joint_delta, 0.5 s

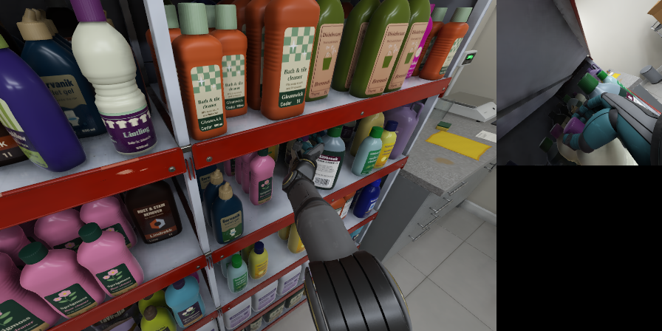R joints -61 31 -38 91 55 -34 64, 644 257 1248, 79 60 11, 60 -80 -3, 24, tips 15 20 105, 20 56 105, 6 57 106. Torso joints 585. Base. Head 23 36. Camera 19 194 1573, 74 31 -59, 39 -92 0

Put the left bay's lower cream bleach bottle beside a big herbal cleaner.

R501500501502497501505523t499489500i500512499m499516499 B500500500
